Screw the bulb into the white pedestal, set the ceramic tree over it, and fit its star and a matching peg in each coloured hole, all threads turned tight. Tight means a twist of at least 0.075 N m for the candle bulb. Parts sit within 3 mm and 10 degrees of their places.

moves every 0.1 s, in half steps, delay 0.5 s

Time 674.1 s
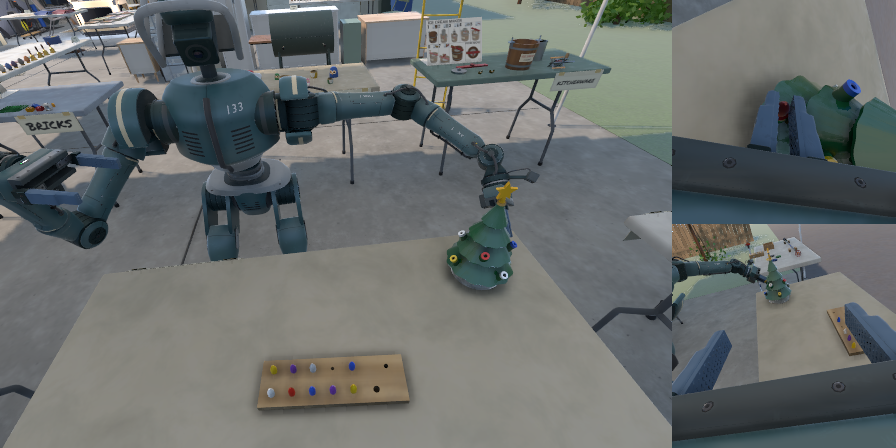C541 R389572369599513498498497400110e325632404 L606646396511564424439444444011e547587486

L500500500500500500500
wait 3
L500500500500500500510
hold
hold
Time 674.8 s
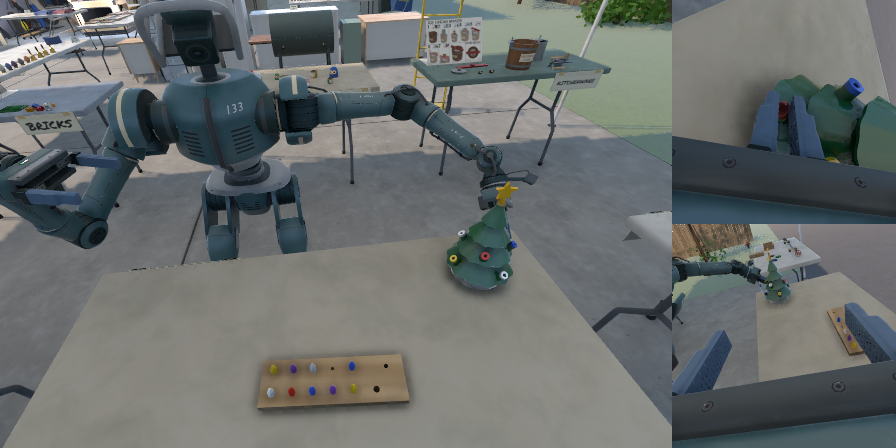C541 R389572369599513498498497400110e325632404 L605646396511564424439444444011e547587486

hold
L502494504
L505478519502502501500
L496458530501502498500
L472442534502506494500
L443432529502510491500
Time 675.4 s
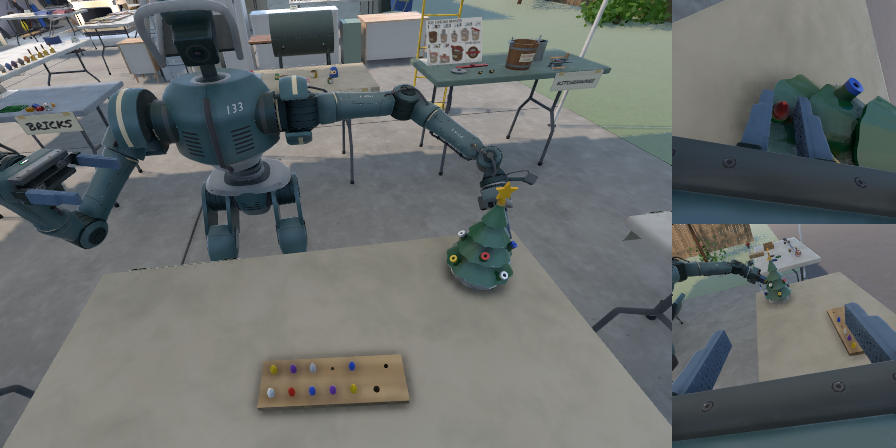C541 R389572369599513498498497400110e325632404 L605646396511564424439444444021e547587486

L424430526502512488500
L414436517503512487500
L405448503504514485500
L400464483504516485500e482472529
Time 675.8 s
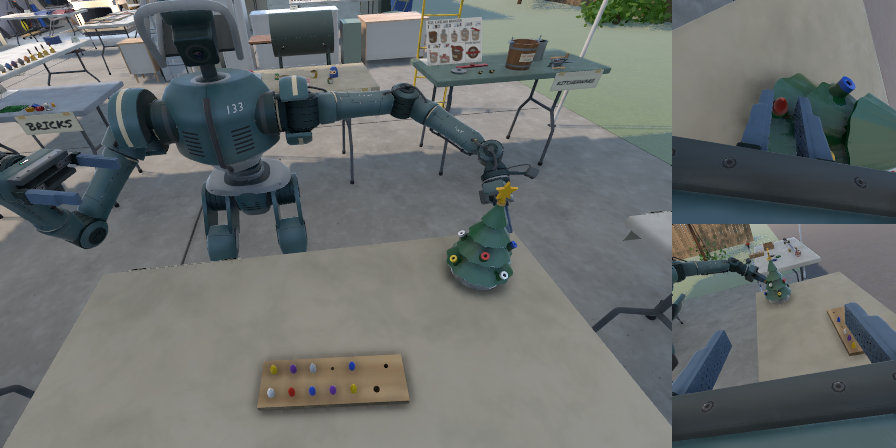C541 R389572369599513498498497400110e325632404 L605640400511564424438444444021e545586493

L401484463503516487500e494480508
L402500449503516487500e505480491
L406512439503516487500e516480471
L412520431503514487500e524482455
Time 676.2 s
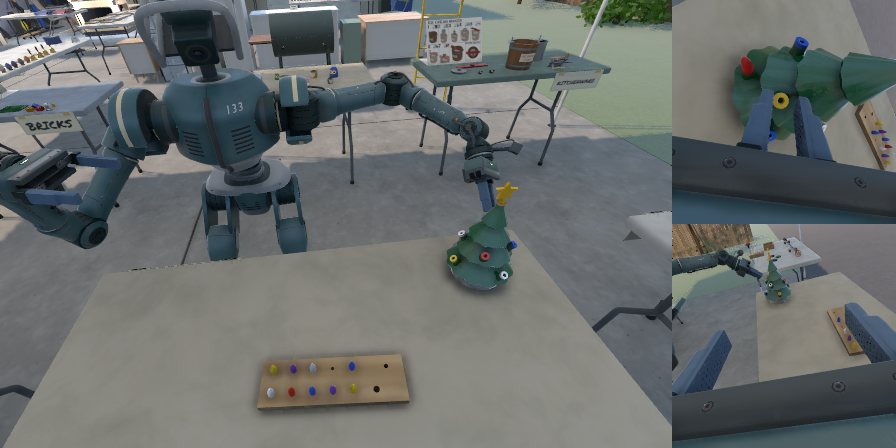C541 R389572369599513498498497400110e325632404 L588626404510565425429452448021e539580507

L417528427503514487500e530496442
L420530427502514488500
L423530427502512488500
L424532425502512488500
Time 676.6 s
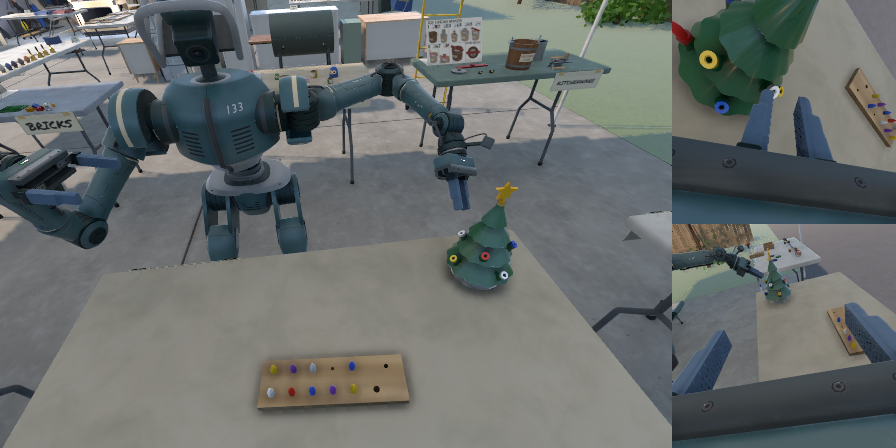C541 R389572369599513498498497400110e325632404 L568623396509566426419461456021e539575505

L427532425502512488500
L427532425503512487500
L427532425503512487500
L426532427502512488500
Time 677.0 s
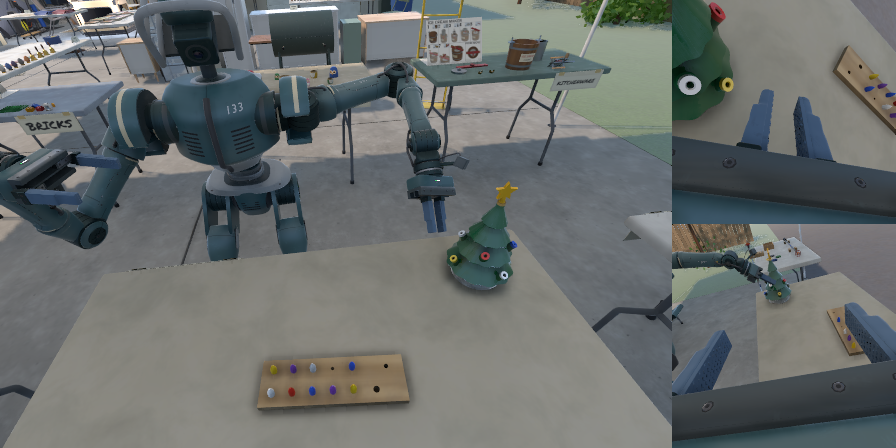C541 R389572369599513498498497400110e325632404 L549629378508567426411471465021e546576491

L424532425502512488500
L426532427502510488500
L427532425502512488500e479532395
L426532427502512488500
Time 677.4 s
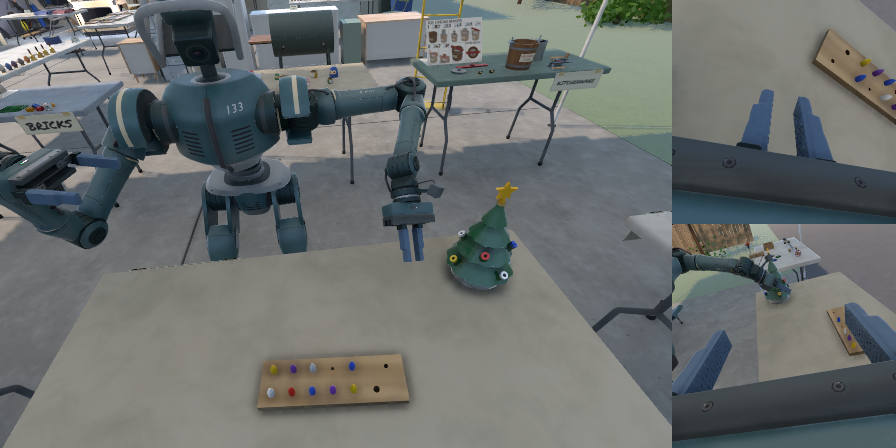C541 R389572369599513498498497400110e325632404 L535635364507568427406480472021e550583471

L423532424503512487500
L429532432502510488500
L443526443502510491500
L462518461502508494500
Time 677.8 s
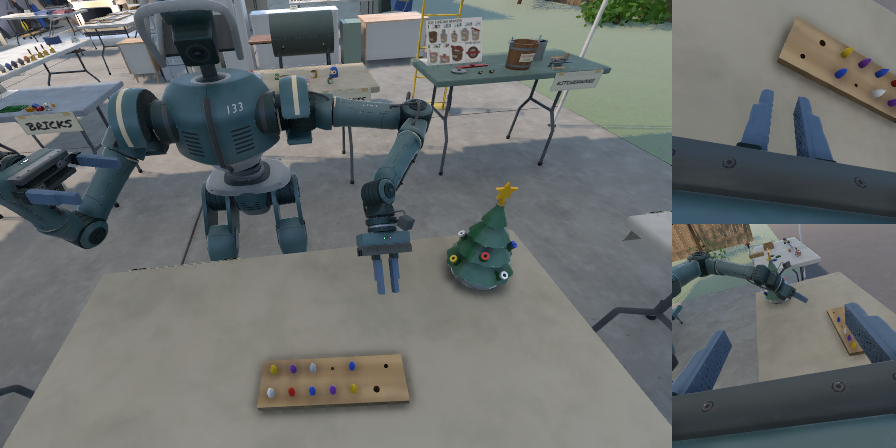C541 R389572369599513498498497400110e325632404 L518643346507569428402490481021e548591450

L481508482
hold
hold
hold
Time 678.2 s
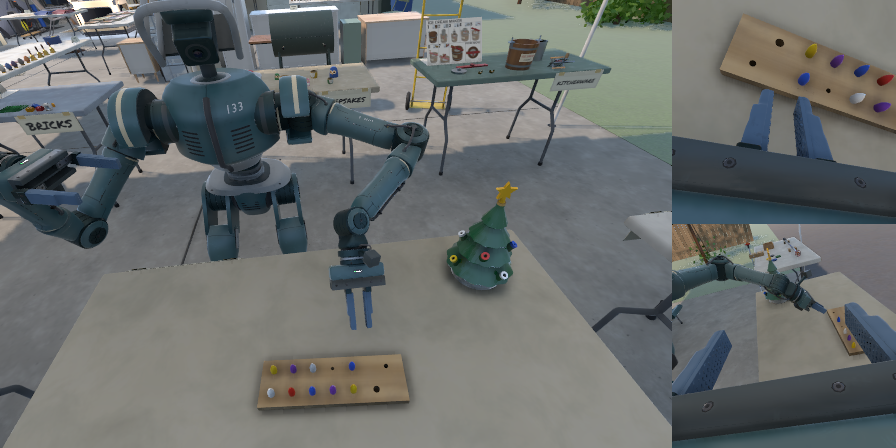C541 R389572369599513498498497400110e325632404 L504649332507570428401498488021e540597430

L504514485498498499500
L507528472
L505532468e485510480
L506526471e485506480
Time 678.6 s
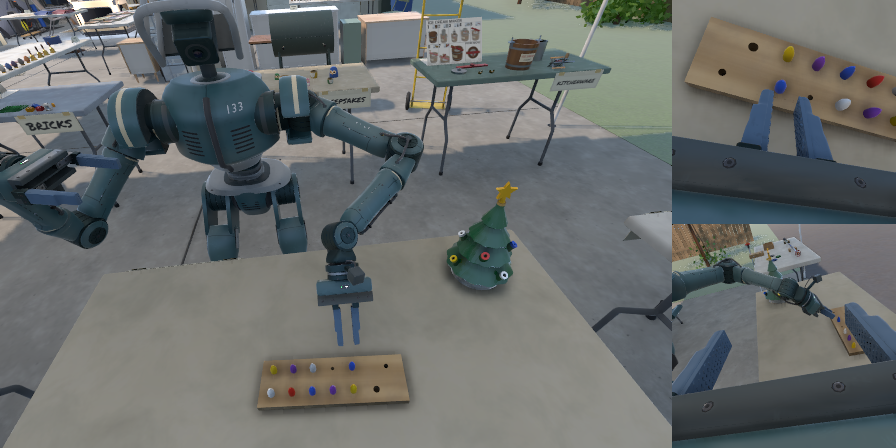C541 R389572369599513498498497400110e325632404 L501650328507570429400500490021e538598428

L505518475e487506484
L501514480e489506486
L502508488
hold
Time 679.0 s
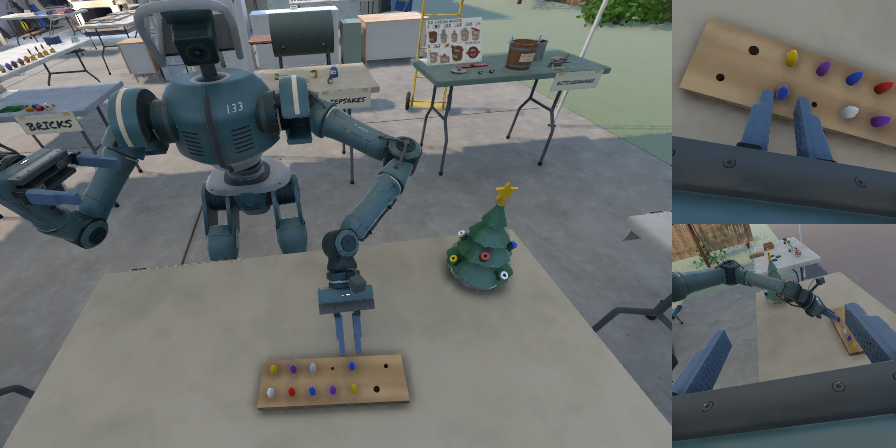C541 R389572369599513498498497400110e325632404 L502656323508570429401500490021e536600425

L500498500
hold
L500500500499500502478
L500500500
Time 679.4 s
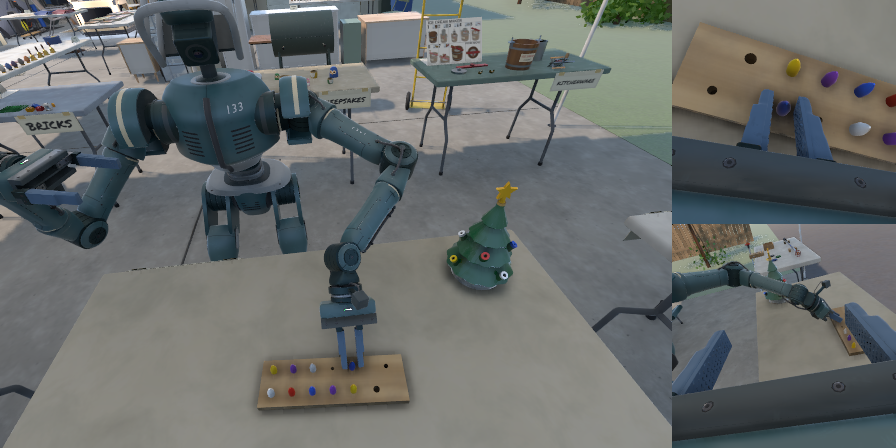C541 R389572369599513498498497400110e325632404 L503658319508570429401500490021e534601422

hold
hold
L500498500
L500482500
L503464503500502497500
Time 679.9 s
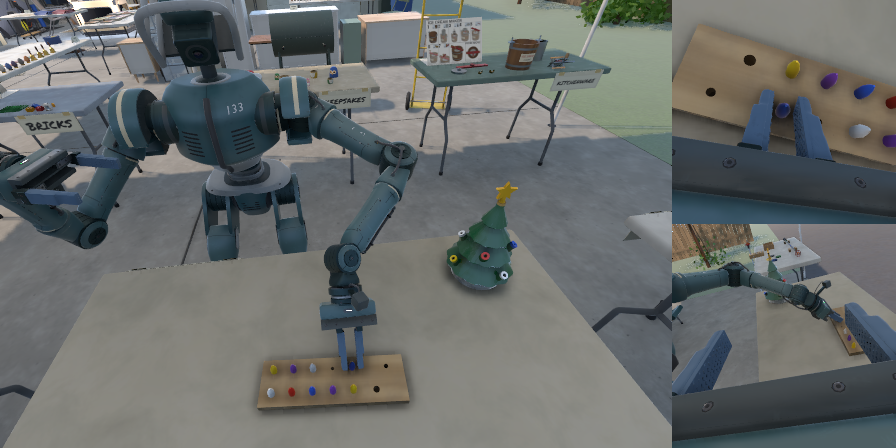C541 R389572369599513498498497400110e325632404 L503658319507569428401500490013e534601422

L511446514495510493500
L523442532493520489500
L543452555490526487500
L557470575490528487500
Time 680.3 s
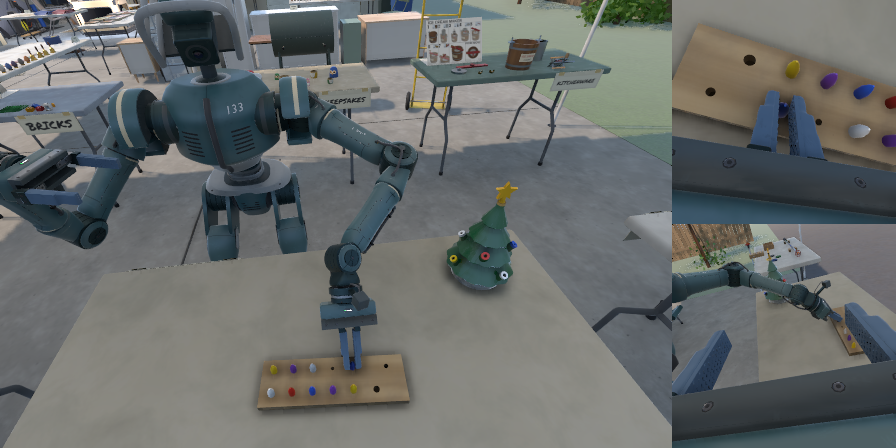C541 R389572369599513498498497400110e325632404 L503657319507569428401500490011e534601422

L563482585490530487500
L564484586490530487500
L564486586490528487500
L563490585490528487500
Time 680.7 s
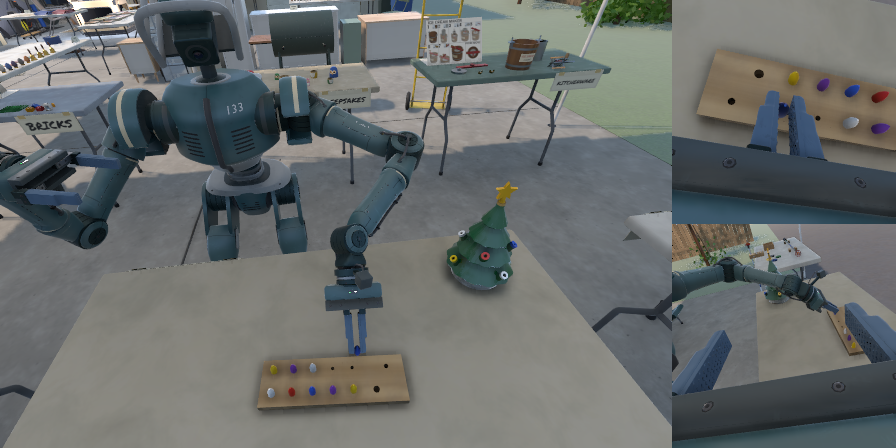C541 R389572369599513498498497400110e325632404 L507646326503566425400506502011e541595431

L553494571492524488500
L541498557495520491500
L536500550495518491500
L535500549494516492500
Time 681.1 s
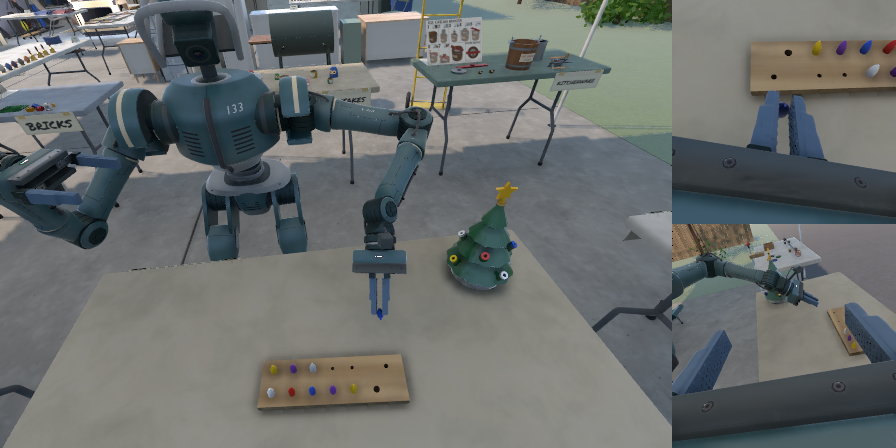C541 R389572369599513498498497400110e325632404 L522642347492560420405518524011e549589456

L533500545495516493500
L533502542495516493500
Re500498500 L531500541495514493500e493504543
L538500549495516491500
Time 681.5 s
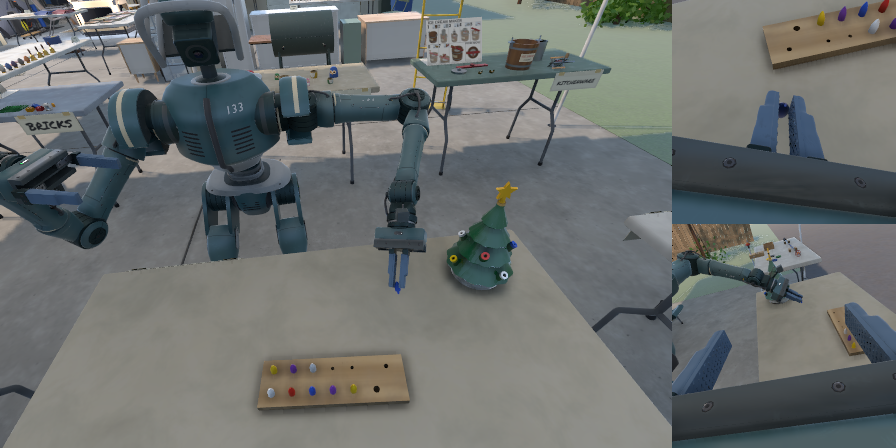C541 R389572369599513498498497400110e325632404 L531641360484557419410526536011e550584472

L548500565492522488500
L558506578490526487500
L561506583490528487500e475538565
L563508587490530487500e476536555
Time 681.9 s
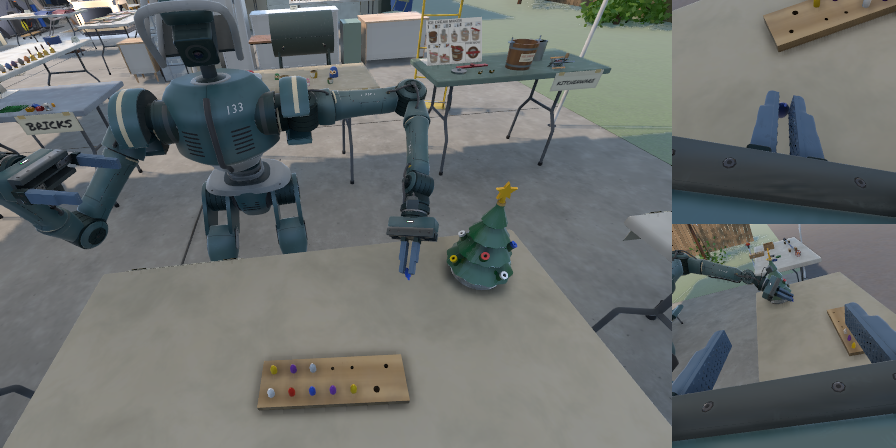C541 R389572369599513498498497400110e325632404 L538641368480555419415530542011e549582481

L564510589489530486500e479530542
L566510590489528486500e484526526
L566510590491528485500e489520517
L561512586493528487500
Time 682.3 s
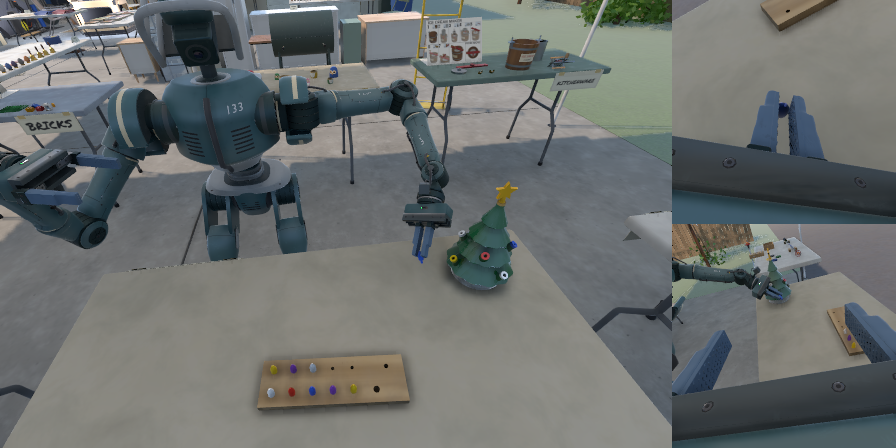C541 R389572369599513498498497400110e325632404 L548643384470552420426540554011e545588495

L550510569493522489500
L536504550494516492500
L518504525
L505502507501504498500
